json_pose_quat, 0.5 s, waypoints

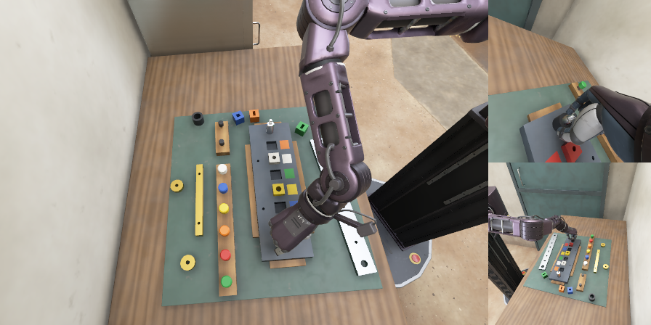R 527 -37 56, 1 1 -100, 99 17 2, 15, tips 13 21 105, 13 59 106, 6 37 53, -8 35 47, -18 35 43. Base. Camera 630 17 599, -16 -43 -89, -91 41 -3
{"arm": {"position": [0.527, -0.037, 0.056], "rotation": [0.002, 0.645, 0.764, 0.009], "gripper": 0.015, "thumb": [0.013, 0.021, 0.105], "index": [0.013, 0.059, 0.106], "middle": [0.006, 0.037, 0.053], "ring": [-0.008, 0.035, 0.047], "little": [-0.018, 0.035, 0.043]}, "base": [0.000, 0.000, 0.000]}

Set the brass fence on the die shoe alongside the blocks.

{"arm": {"position": [0.538, -0.052, 0.098], "rotation": [0.001, 0.645, 0.764, 0.008], "gripper": 0.011, "thumb": [0.013, 0.023, 0.105], "index": [0.013, 0.056, 0.105], "middle": [0.005, 0.036, 0.062], "ring": [-0.008, 0.033, 0.055], "little": [-0.017, 0.033, 0.050]}}
